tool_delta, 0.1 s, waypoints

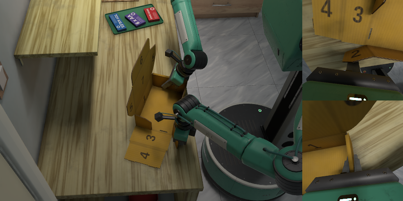R 66 1022 914, -52 84 15, 30 1 95, 9. L 117 1023 627, -1 100 0, 30 0 95, 0. Base. Camera 1048, 0 78 63, 100 0 0

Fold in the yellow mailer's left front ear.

R494503514500500500498 L531486501492502500500 B500500500
